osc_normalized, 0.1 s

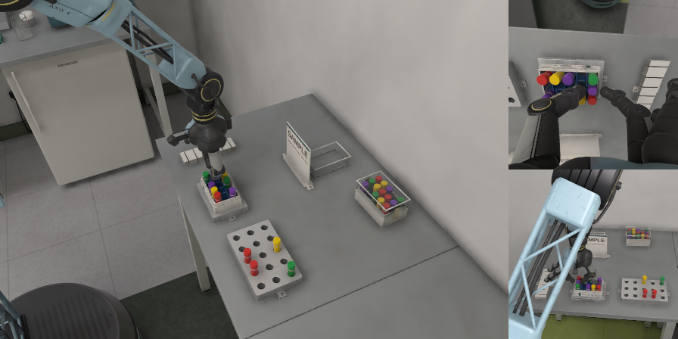R 662 -156 87, 1 5 -100, 12 99 5, 25, tips 0 -25 176, 30 124 158, 0 23 178, -30 123 159. Base. Camera 349 -1009 910, 34 65 -68, 86 -50 -5

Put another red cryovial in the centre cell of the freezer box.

[-0.012, -0.068, 0.043, 0.001, 0.001, -0.055, 0.67, 0.000, 0.000, 0.000, 0.000, 0.000, 0.000, 0.000, 0.000, 0.000, 0.000, 0.011, -0.013, 0.000, 0.000, 0.000]
